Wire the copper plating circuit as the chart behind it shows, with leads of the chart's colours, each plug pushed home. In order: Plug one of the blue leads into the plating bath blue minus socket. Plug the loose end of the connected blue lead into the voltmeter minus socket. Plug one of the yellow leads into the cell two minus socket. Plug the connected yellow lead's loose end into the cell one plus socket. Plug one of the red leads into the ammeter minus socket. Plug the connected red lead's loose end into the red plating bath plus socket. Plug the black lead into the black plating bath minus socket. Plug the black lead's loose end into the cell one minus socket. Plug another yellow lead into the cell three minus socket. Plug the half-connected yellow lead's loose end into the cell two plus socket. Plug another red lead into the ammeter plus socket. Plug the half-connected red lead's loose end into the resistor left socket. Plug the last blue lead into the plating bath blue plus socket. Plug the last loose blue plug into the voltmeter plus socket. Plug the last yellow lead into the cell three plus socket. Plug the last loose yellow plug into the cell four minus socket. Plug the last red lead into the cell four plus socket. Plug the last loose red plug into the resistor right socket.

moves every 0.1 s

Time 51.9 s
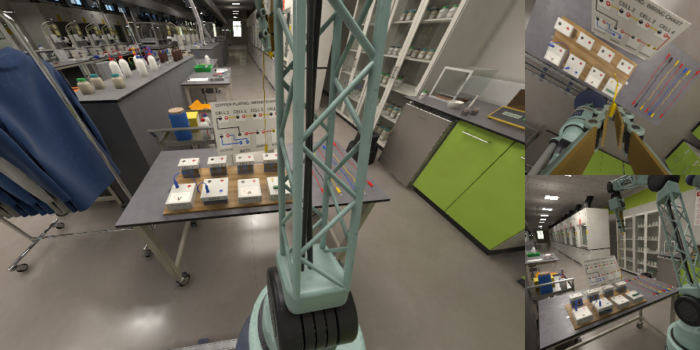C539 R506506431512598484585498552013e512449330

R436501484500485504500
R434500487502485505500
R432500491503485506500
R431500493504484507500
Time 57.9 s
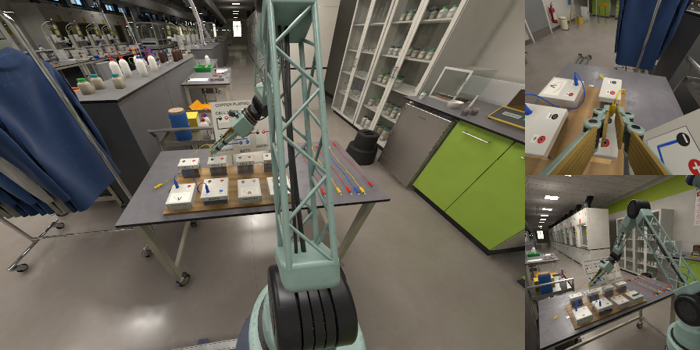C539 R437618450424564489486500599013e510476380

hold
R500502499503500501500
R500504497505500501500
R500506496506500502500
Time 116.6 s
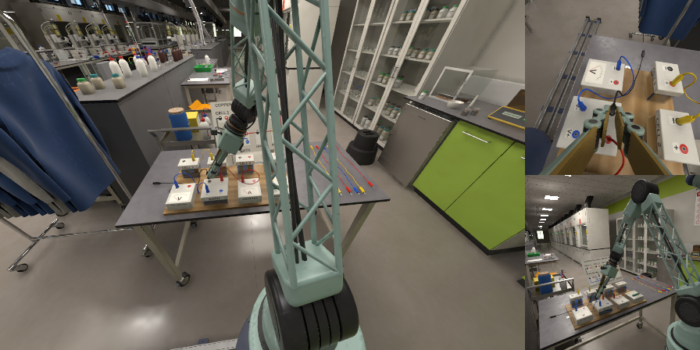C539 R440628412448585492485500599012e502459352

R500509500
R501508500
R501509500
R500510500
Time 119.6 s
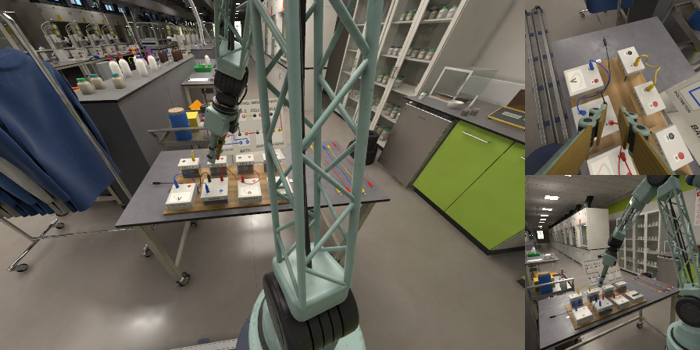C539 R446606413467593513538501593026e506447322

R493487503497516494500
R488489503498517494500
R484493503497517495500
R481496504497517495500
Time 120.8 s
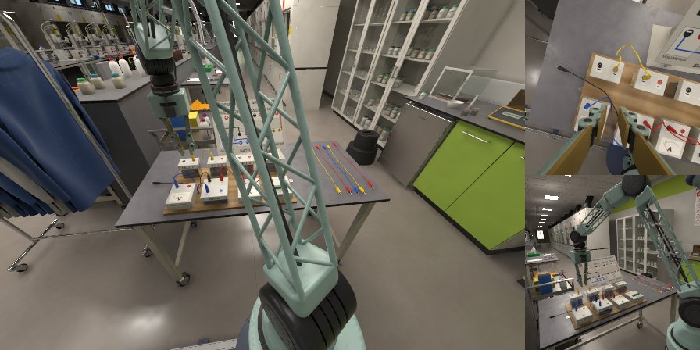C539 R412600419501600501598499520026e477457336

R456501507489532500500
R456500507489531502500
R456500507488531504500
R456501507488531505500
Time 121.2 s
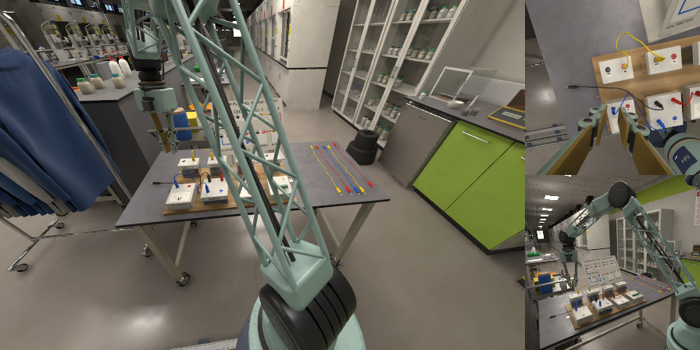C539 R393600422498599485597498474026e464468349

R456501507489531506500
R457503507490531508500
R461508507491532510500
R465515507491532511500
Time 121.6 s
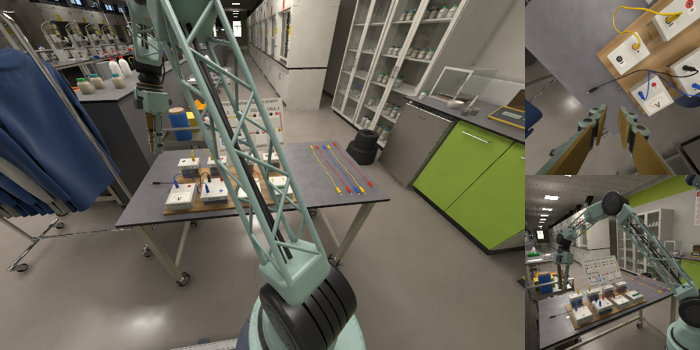C539 R378602424484596476579498439026e459476358

R470524505492532512500
R475531505493532512500
R478535504495533513500
R479536505497532513500
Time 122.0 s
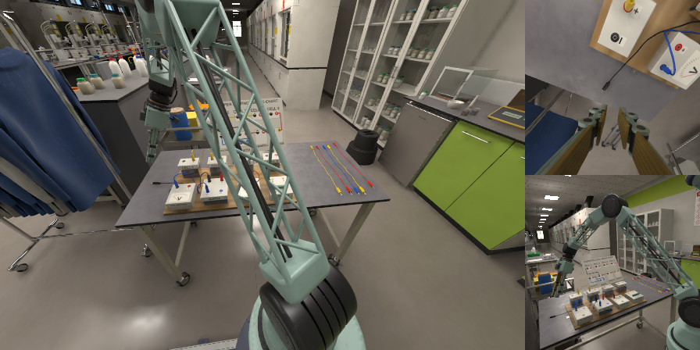C539 R364616426457588480538498408026e460478362

R482536505499530513500
R485537505500527511500
R490537504500522508500
R494537504501516506500
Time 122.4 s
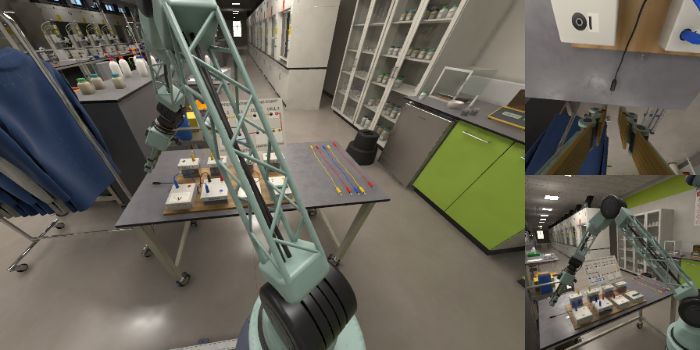C539 R358632427442581496504498400026e458479363

R498534503501509503500
R501528502
R502520501501501500500
R501513501
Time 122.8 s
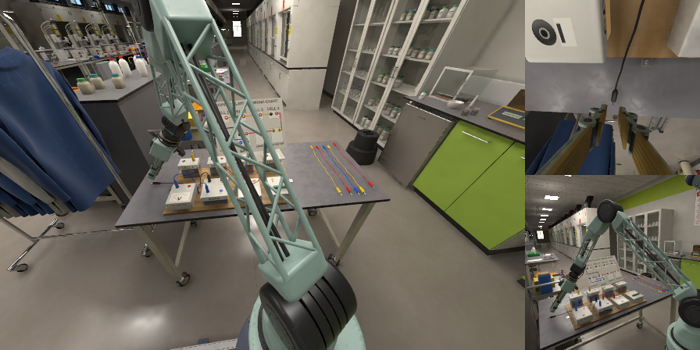C539 R357642428440580500499499400026e454484367

R501505500
hold
hold
R500500500
R500501500
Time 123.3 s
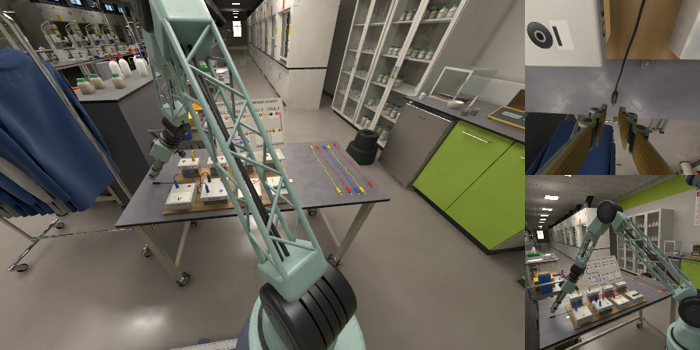C539 R358643428440580500499500400026e454485367

R500504500
R500508500
R499514499500501499500
R500517499
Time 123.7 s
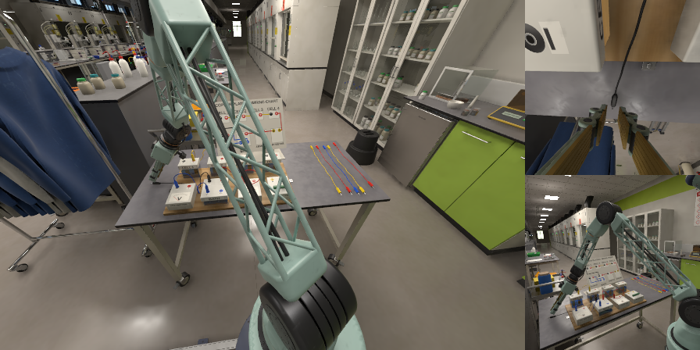C539 R358646428440580500499500400026e453486369

R500517499
R501514500
R500509500
R500506500
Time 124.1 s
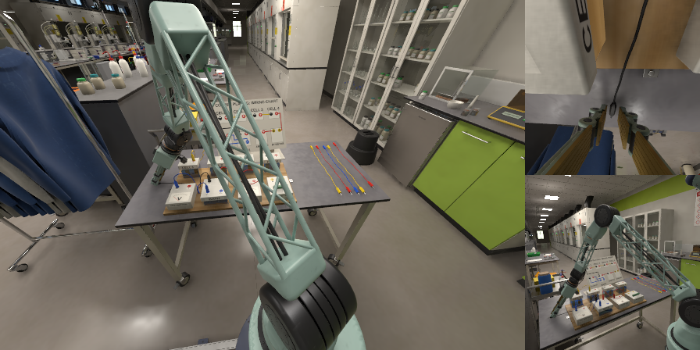C539 R358652427441581501498500400026e451490371

hold
hold
R500500500501500499474
hold
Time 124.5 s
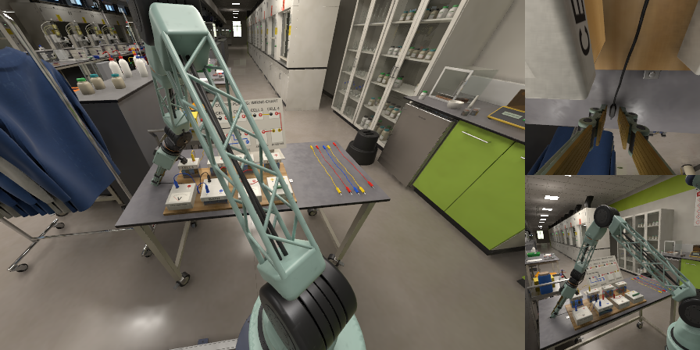C539 R358653427441581501498500400026e450490371

R500500500500500500500
hold
hold
hold
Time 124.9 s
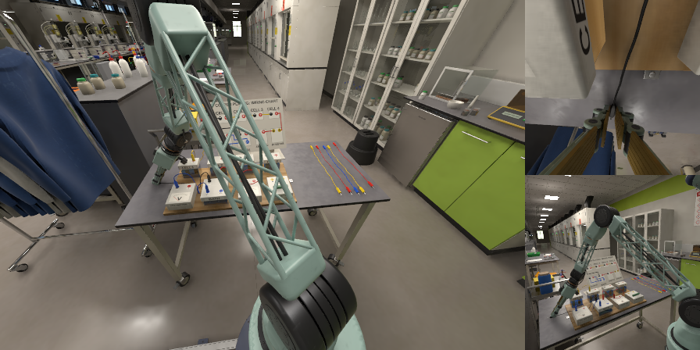C539 R358653427441581501498500400012e450490371

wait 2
R501495500
R502490500
R504481501500500499500
R506475501500500498500
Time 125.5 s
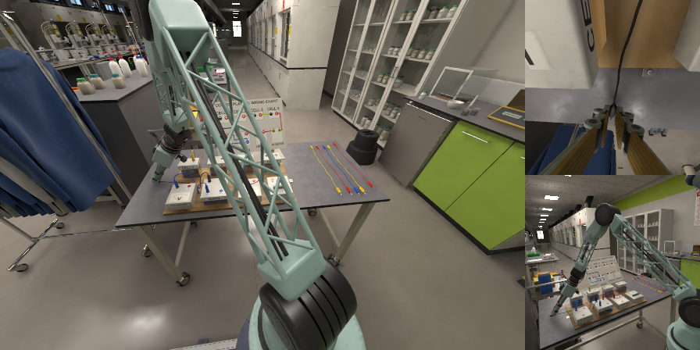C539 R358649427441581501498500400012e452487369

R508472500499499494500
R508475500499499491500
R508477501500499489500
R509480502500499487500
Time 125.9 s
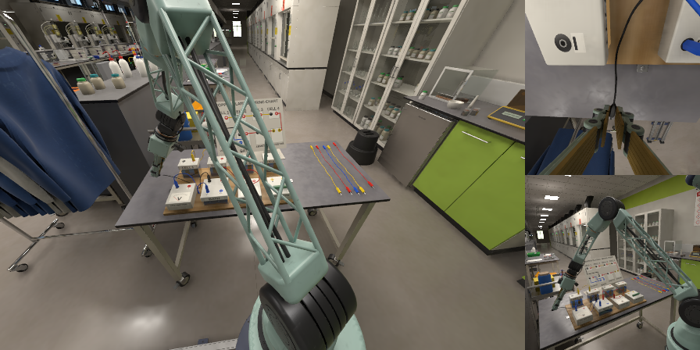C539 R362638428450587500499500400012e455481363

R508484502500499486500
R508488502500498485500
R508487502500498485500
R509485502501498483500
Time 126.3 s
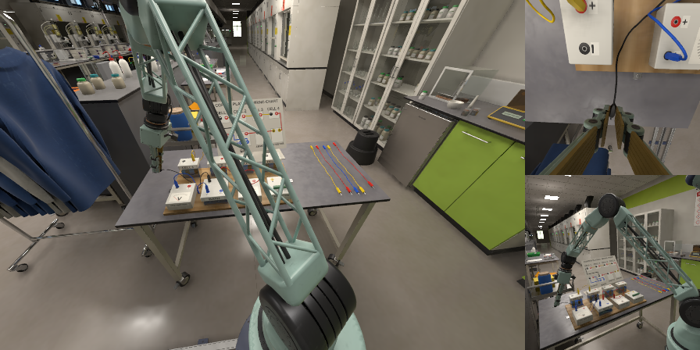C539 R365631428468595499502500400012e453479359

R511482502501498480500
R512480502501498476500
R515477504501498472500
R516475504502497468500
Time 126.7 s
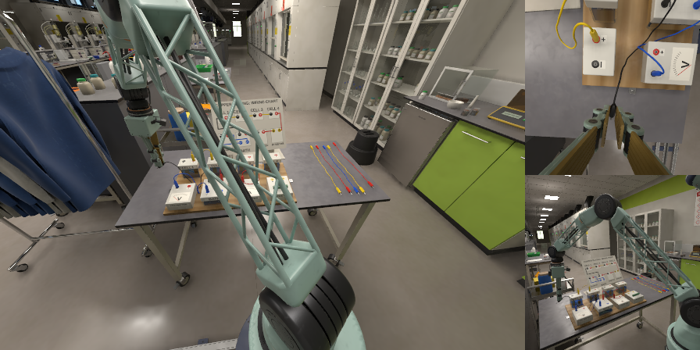C539 R370624429493600499504500400012e445482356

R519473506502496465500
R520475509503496463500
R522480514504497462500
R522486518504497462500
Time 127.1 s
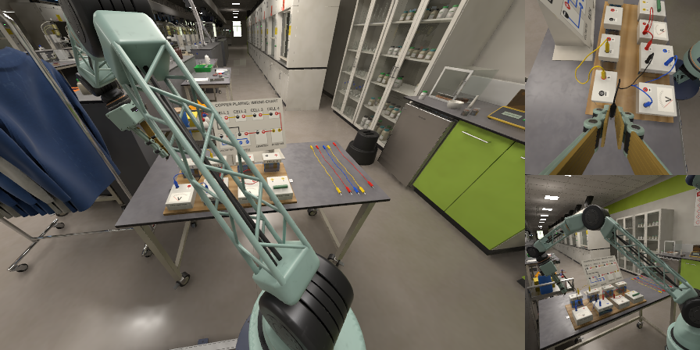C539 R379611434543590504510500400012e428496358

R521494520504497465500
R517504518504497470500
R513512514503497477500
R508519508502498485500
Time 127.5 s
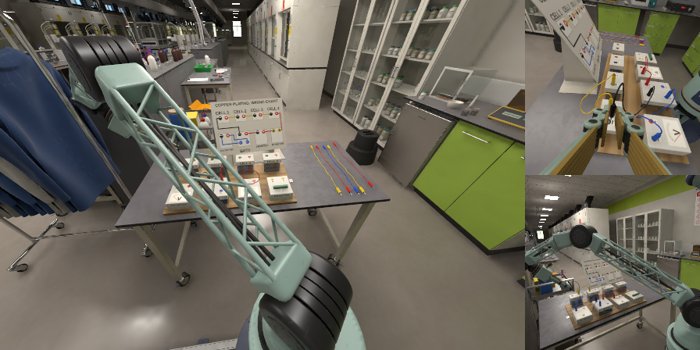C539 R387611441574567510513500401012e413518364

R504520503501499492500
R501515501501499497500
R500509500
R500504500
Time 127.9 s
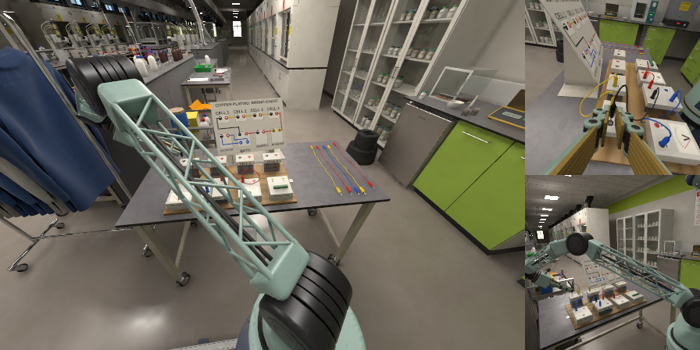C539 R388618442579560512514500401012e409525365

hold
hold
R500502500
R500505500499500500500
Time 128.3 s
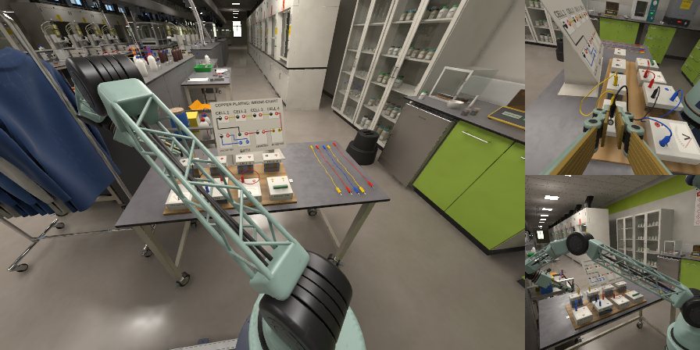C539 R388618442578561511514500401012e409524365

R500507500
R500508500499500499500
R500509500
R500509500
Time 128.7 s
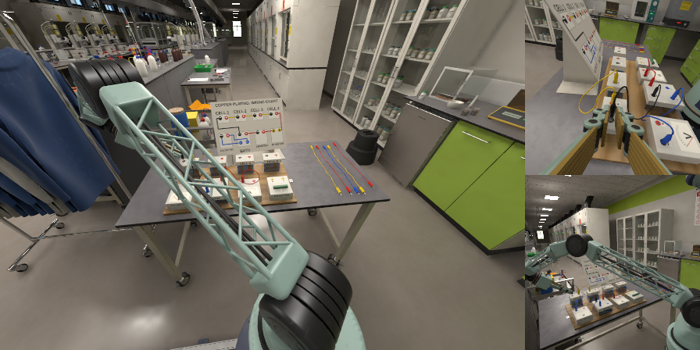C539 R388621442579561511514499401012e408527366

R500509500
R500510500
R500512500
R500510500
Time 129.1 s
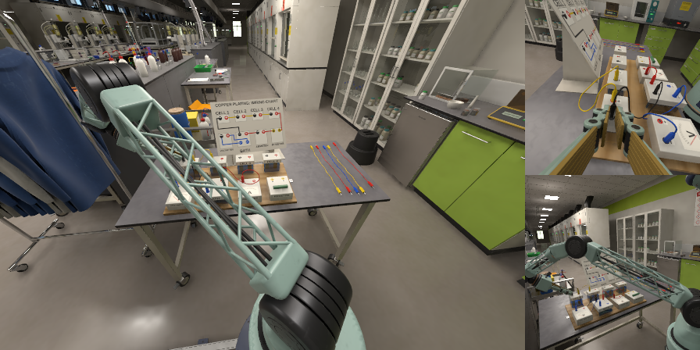C539 R388624442579560511514499401012e407529367

R500511500
R500511500
R500508500
hold
hold
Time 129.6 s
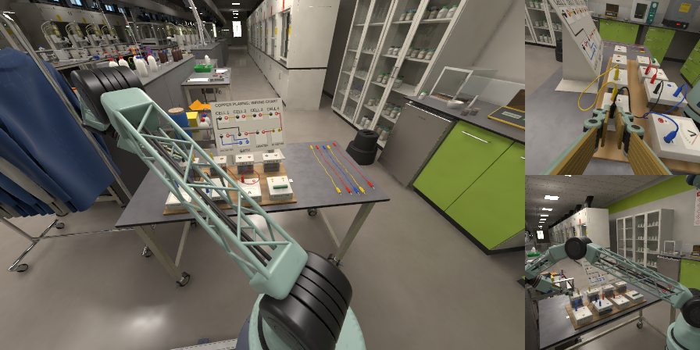C539 R387626442580559511514499401012e406530367

R500504500
R500501500499500502513
R500500500
hold
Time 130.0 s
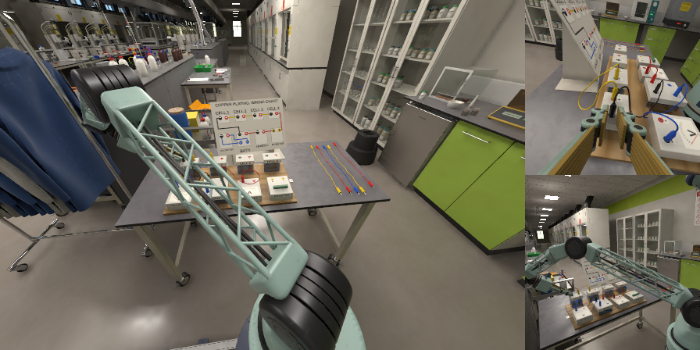C539 R388626442579560511514499401025e407530367

hold
hold
R497498500
R494494499
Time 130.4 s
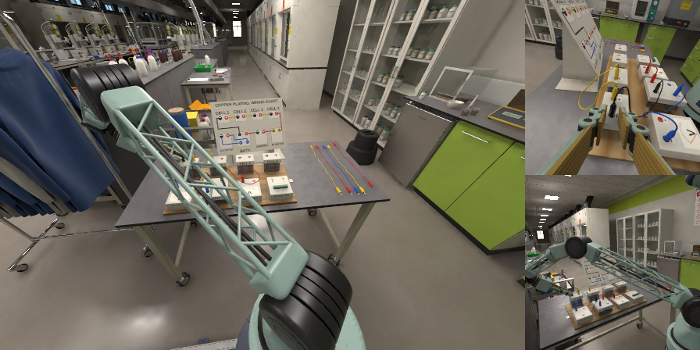C539 R387625442579561510514499401026e407529367

R488487498500499502500
R484478498500498503500
R483467498499496506500
R487460498499493508500
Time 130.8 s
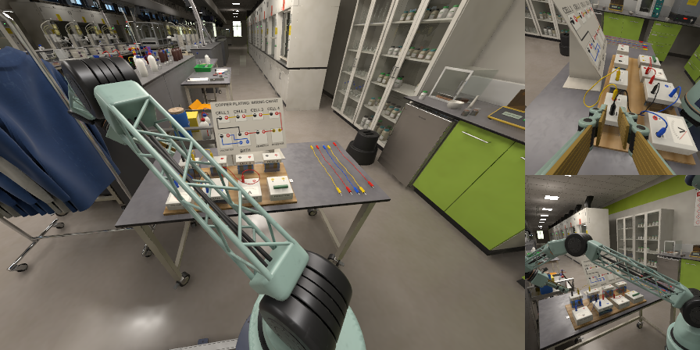C539 R381614441575565513519498402026e407525364

R499461497498492510500
R510468496497491512500
R522477497497491512500
R531484496497492512500
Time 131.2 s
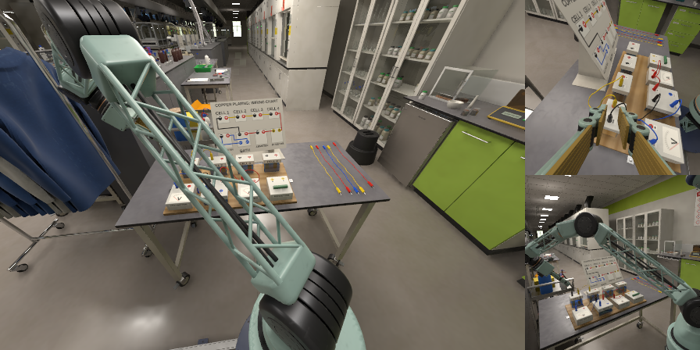C539 R386602440562576520532499405026e420502356

R537493496496493511500
R544496496495492511500
R548497495494492512500
R552498495494492512500
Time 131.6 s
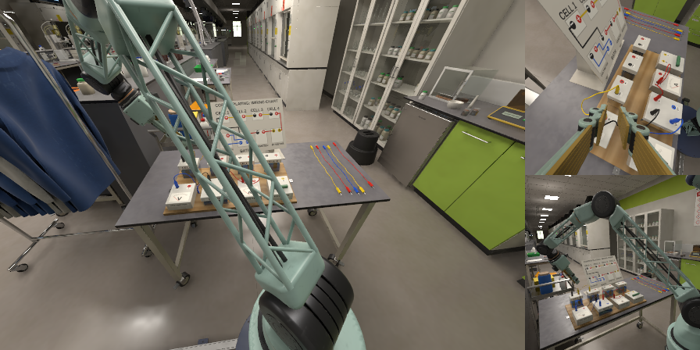C539 R405601438547586521543499410026e442480349

R556499495493491513500
R559498494492490513500
R562498494492490513500
R562499493491490513500
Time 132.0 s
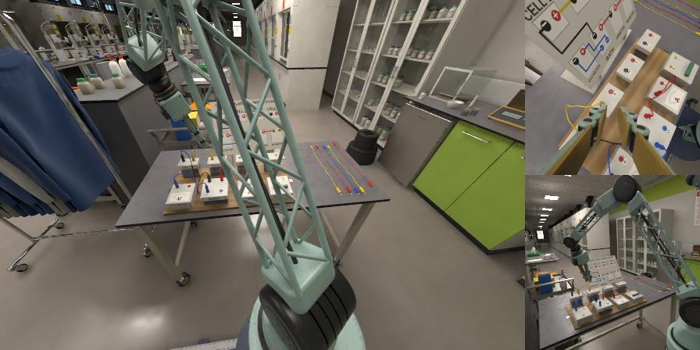C539 R431601436527595518557499418026e468463342

R562498493490490512500
R559498494490490511500
R557499494491491509500
R556499494491491508500
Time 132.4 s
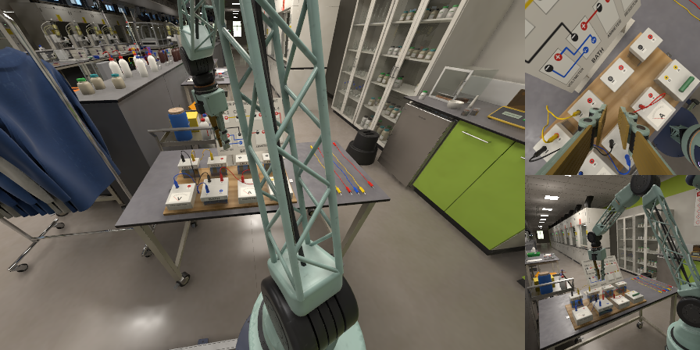C539 R456600433509599509569500428026e491454337

R555500495490491508500
R556500495489491508500
R556500495489490507500
R557500494489490506500
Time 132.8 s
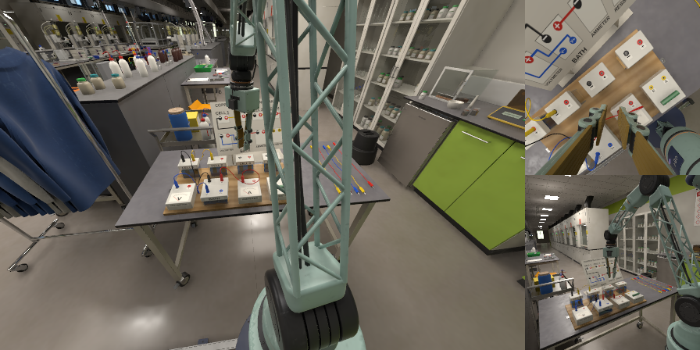C539 R480600431495600495579501438026e506452338

R558500494489490506500
R561500493488489506500
R563500493486489506500
R564501493486489505500
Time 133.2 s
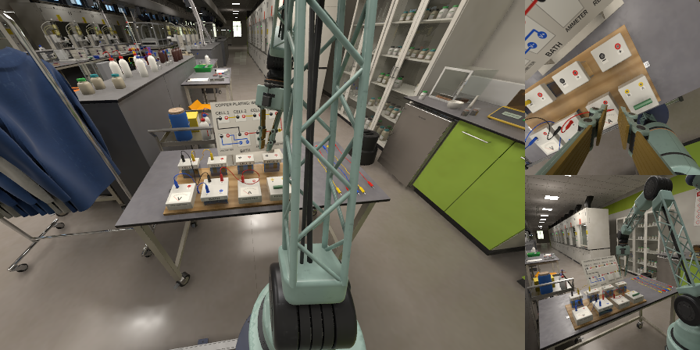C539 R506600429485596477587502451026e519455346

R565501494486488504500
R565500493485488504500
R565503494484488503500
R564507493484488503500
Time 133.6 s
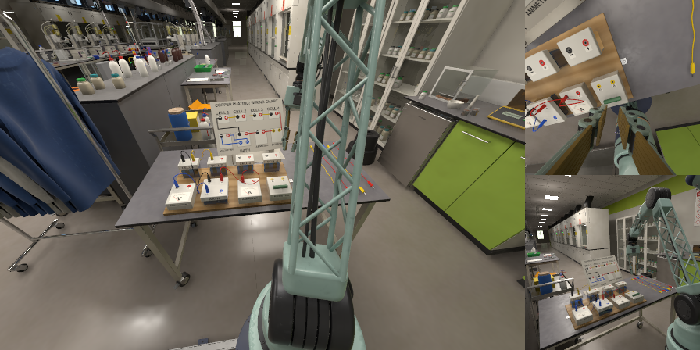C539 R534600426482588457594502466026e533463360

R562513493484487502500
R560521494484487501500
R558526494483487500500
R558530494483487500500
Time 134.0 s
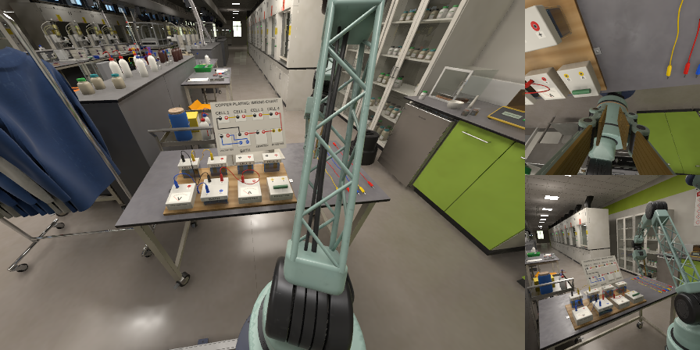C539 R559609423486576437598502481026e546477379

R558532495484487500500
R558533495484487499500
R556533495484487498500
R553533495485487497500
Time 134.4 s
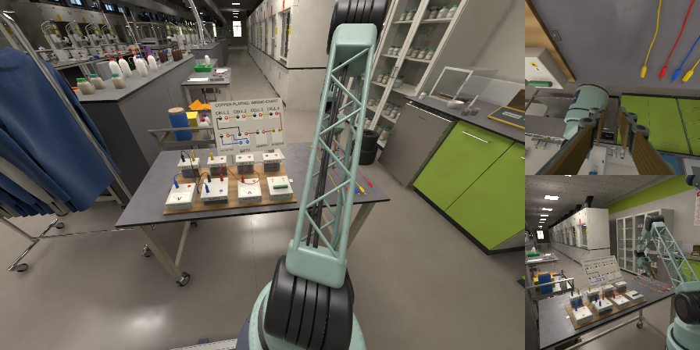C539 R583622421496560420600502496026e558497396

R548533496486488497500
R538534497489490497500
R527536498493492497500
R514533499496494497500
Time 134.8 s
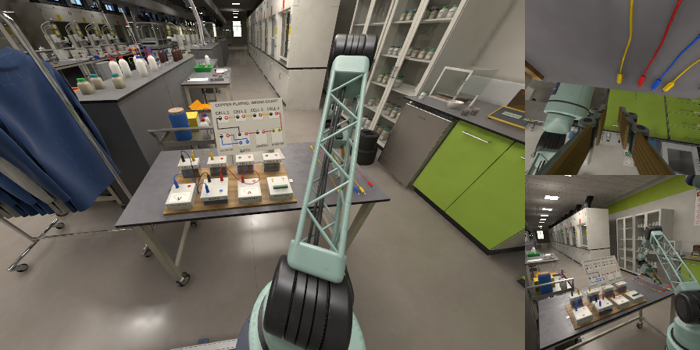C539 R598636419504549413600502506026e566515408

R504527501
R500516502500497498500
hold
hold
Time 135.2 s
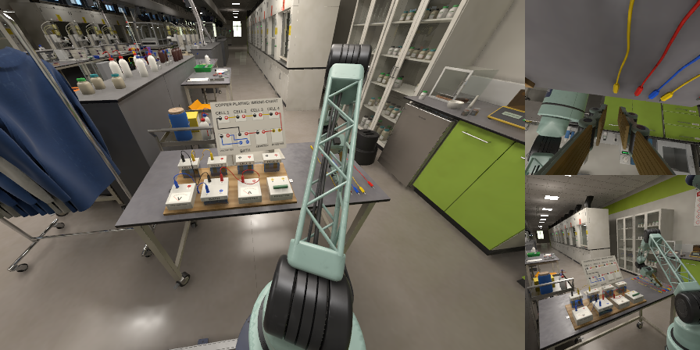C539 R598642420508548412600500509026e565521412

hold
R500504500
R500508500
hold
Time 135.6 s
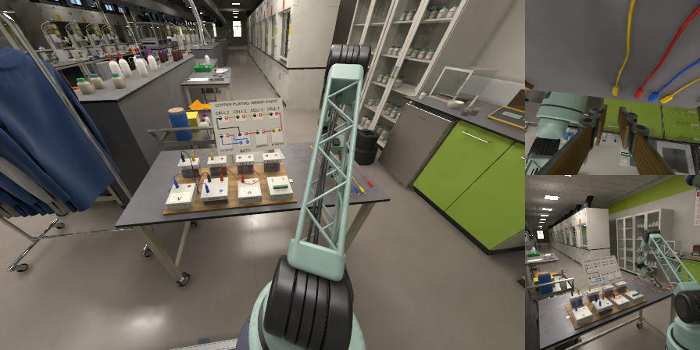C539 R598644419508548413600500509026e565521412

hold
R500500500
hold
R500501500
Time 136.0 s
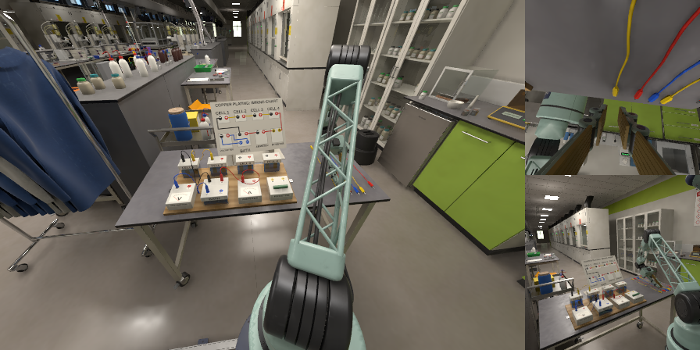C539 R598644420508548413600500509026e565521412

R500503500
R501507500501499500500
R501513499
R500518499502499500500
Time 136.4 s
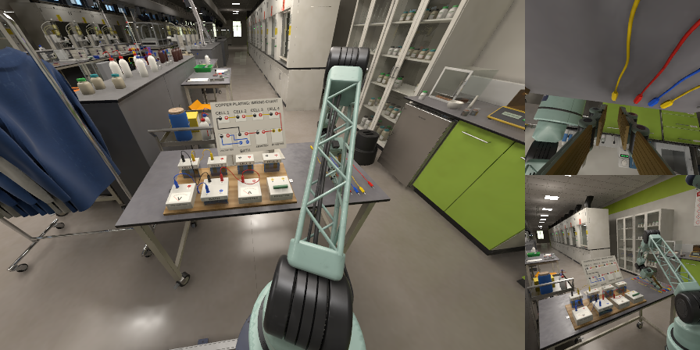C539 R598648419509549413599500510026e565523413

R500519500
R500514500
R501510500
R500506500
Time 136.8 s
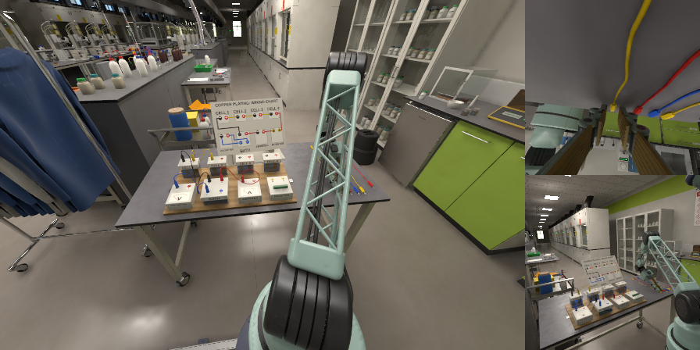C539 R598654419509550414599500510026e566526415

hold
hold
R500500500501499500474
hold
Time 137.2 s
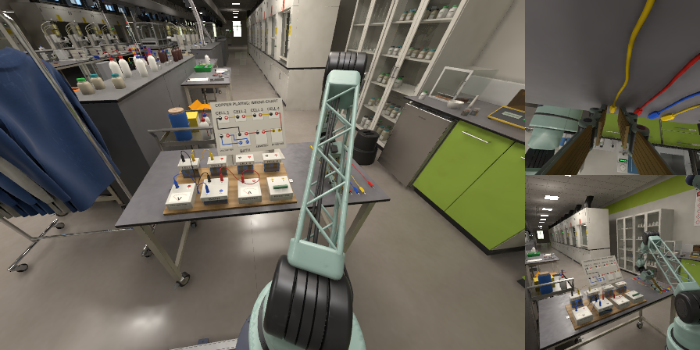C539 R598654419510550414599500511026e566526415

R500500500500500500500
hold
hold
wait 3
R500495500
